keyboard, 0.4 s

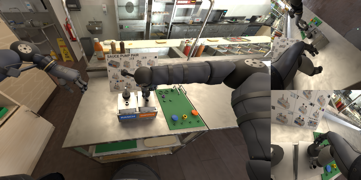R 66 399 379, 0 100 0, 46 0 89, 52, tips 14 13 124, 23 81 125, 7 80 125, -10 41 61, -21 39 56. L -300 331 326, 0 100 -1, -100 0 -4, 44, tips 15 -17 124, 23 -76 126, 6 -77 125, -10 -40 66, -21 -39 59. Base. Camera 562, 0 71 71, 100 0 0

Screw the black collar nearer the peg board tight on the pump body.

R> x16 thumb 2 14 -1 index 0 -7 0 middle 0 -8 -1 ring 0 0 1 little 0 0 1 L> x1
